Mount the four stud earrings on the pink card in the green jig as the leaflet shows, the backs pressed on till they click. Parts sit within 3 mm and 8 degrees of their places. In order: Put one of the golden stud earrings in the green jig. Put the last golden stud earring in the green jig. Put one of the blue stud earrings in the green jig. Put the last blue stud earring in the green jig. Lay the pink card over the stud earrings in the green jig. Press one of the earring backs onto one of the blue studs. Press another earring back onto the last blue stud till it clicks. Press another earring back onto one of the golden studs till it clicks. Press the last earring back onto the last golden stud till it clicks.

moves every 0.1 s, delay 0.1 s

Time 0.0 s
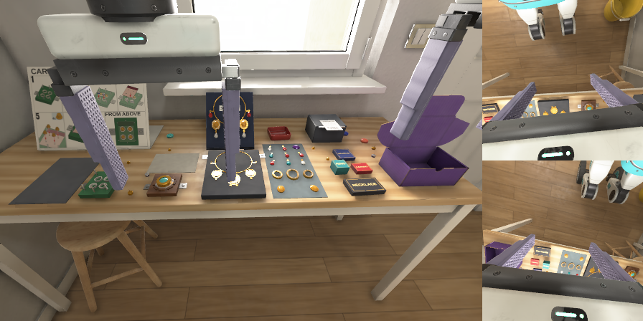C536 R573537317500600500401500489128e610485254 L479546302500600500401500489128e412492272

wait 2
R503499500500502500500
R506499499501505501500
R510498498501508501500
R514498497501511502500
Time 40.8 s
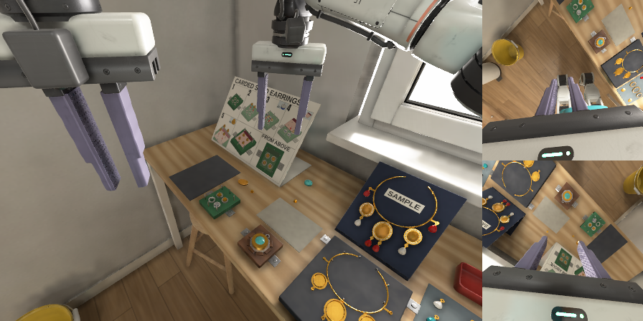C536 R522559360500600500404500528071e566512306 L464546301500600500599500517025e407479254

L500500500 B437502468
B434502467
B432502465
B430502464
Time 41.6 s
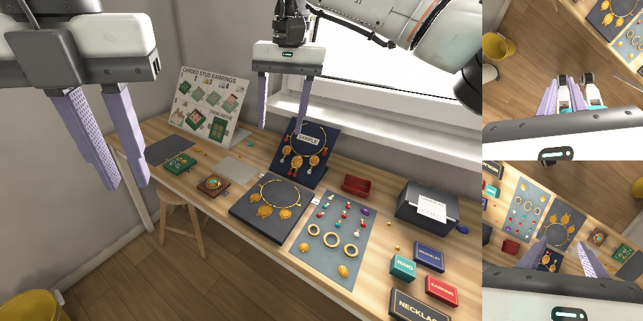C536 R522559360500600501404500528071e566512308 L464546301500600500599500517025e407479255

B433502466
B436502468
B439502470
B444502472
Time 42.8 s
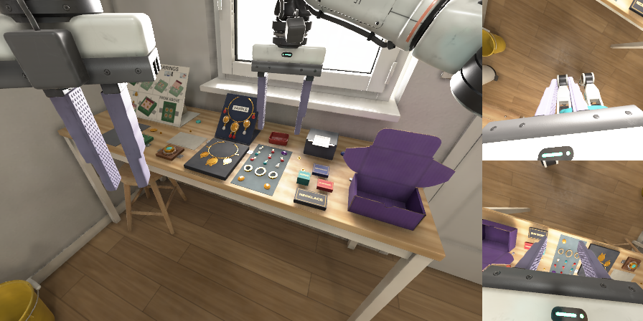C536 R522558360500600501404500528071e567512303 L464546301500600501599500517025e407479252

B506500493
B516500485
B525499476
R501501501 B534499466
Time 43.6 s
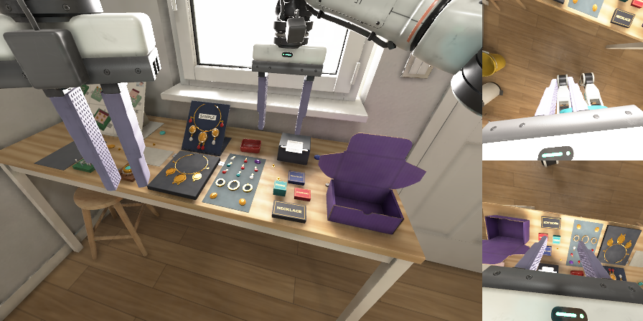C536 R522558360500600501404500528071e568512303 L464546301500600501599500517025e408479252

L501500501 B565496436
R501500500 B567496433
L501500500 B569496431
B568496431
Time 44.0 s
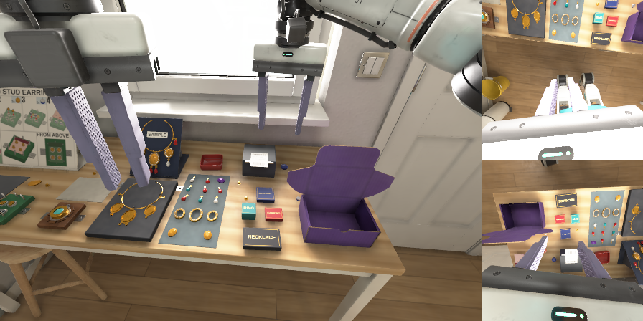C536 R523558360500600501404500528071e568512303 L465546301500600500599500517025e408479252

B567496433
B564496436
B560496440
B555497445
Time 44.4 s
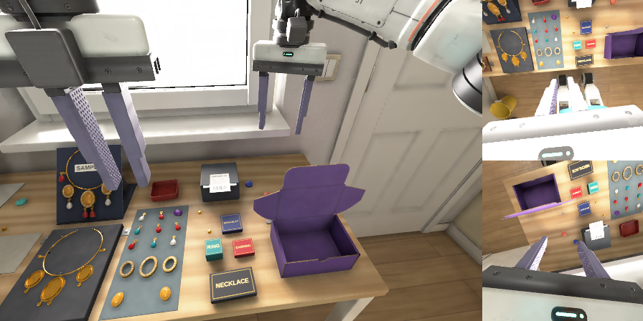C536 R523559360500600500404500528071e568512303 L465546301500600500599500517025e408479252

B548498451
B541498459
R499499499 B533499468
B524499476
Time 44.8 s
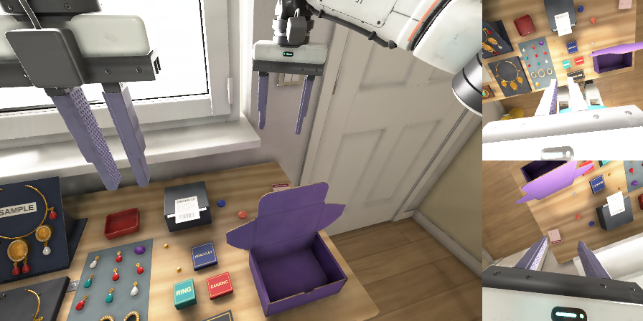C536 R523559360500600500404500528071e567512302 L465546301500600500599500517025e407479249

L499500499 B514500485
R499499498 L499499498
hold
hold
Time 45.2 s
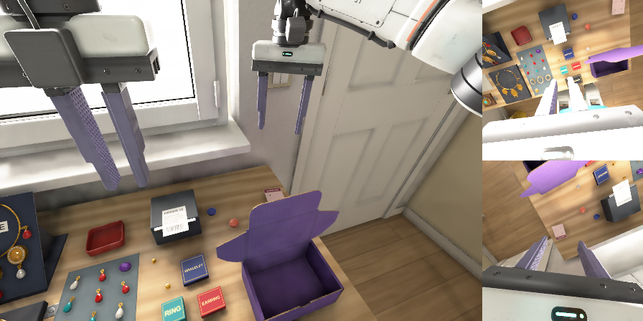C536 R522559360500600500404500528071e568512303 L464546301500600500599500517025e407479252

hold
R500501501
hold
hold
hold
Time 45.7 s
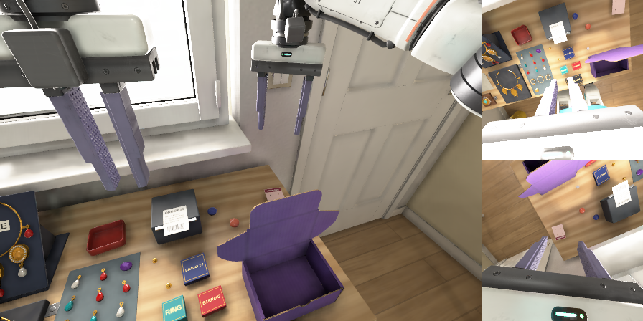C536 R522559360500600501404500528071e567512303 L464546301500600500599500517025e407479252

R502512503500499500500 L511500506
R503525505500497500500 L523500513
R506537508500494500500 L534501520498500500500
R506543509500491500500 L540500523497500499500
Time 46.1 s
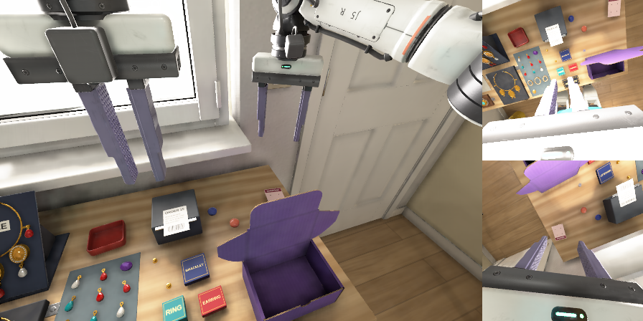C536 R523566361500600501403500525071e569514304 L471546305500600500599500517025e412478255

R505547510500489500500 L543501524497500499500
R506548510500487500500 L543503524497500499500
R506549510500486500500 L542511523496500499500
R506549510500486500500 L538522520496500499500e540518524
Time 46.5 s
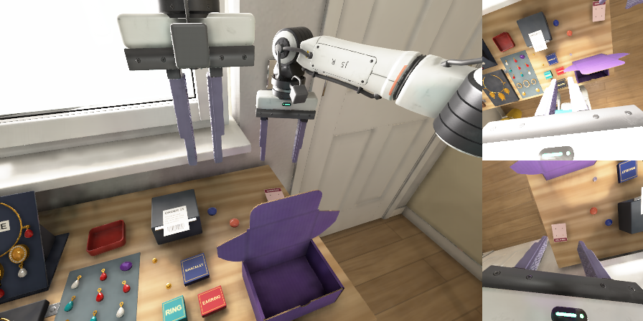C536 R526586365500600500400500507071e572524306 L489547315501600494599500517025e430481268

R506546510500488500500 L526536514496500499500e525519520
R505542509500490500500 L513545507496500498500e509520517
R503537507500492500500 L504550502496500498500
R502531505500494500500 L501551500496500499500
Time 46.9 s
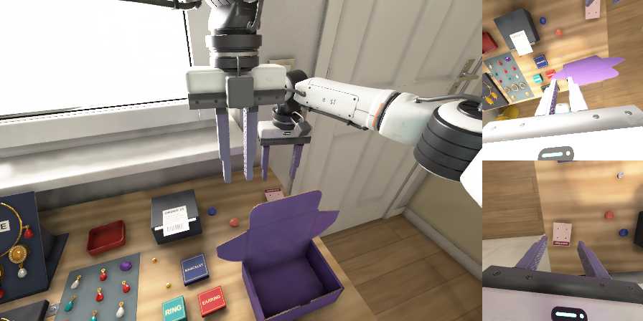C536 R528607370500600499401500489071e570537308 L499566320502599486599500517025e442492279

R502523503501496500500 L501551499496500499500
R501517501 L500551498496500499500
R500509501 L500550498496500499500
R500503500 L500550499496500499500
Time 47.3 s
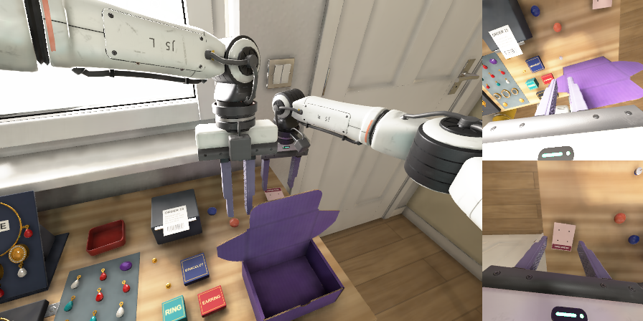C536 R529615370500600500401500485071e570540308 L499588319503598479599500517025e442503286

L500549499497500499500
L500545499498500499500
L500539499498500499500e505520508
L500532500
